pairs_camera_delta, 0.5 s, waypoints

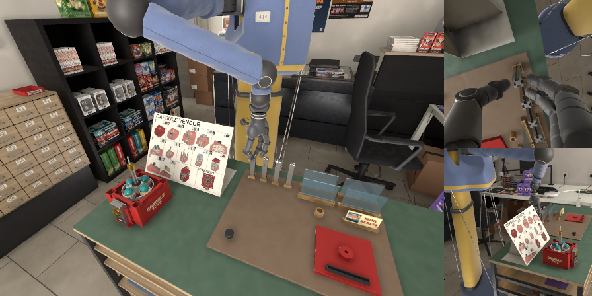R 147 33 888, 3 83 55, 71 -41 57, 29, tips 0 -27 176, 15 25 178, -15 25 178. Base. Camera 650, -2 -84 -55

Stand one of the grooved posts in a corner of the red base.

position x=+1 y=+18 z=+11 rotation rx=-0.2 ry=+0.1 rz=-0.1 grip=-9 thumb thumb_x=+0 thumb_y=+7 thumb_z=+0 index index_x=+0 index_y=-7 index_z=+0 middle middle_x=+0 middle_y=-7 middle_z=+0 | base forward=+0 left=+0 turn_left=+0.0
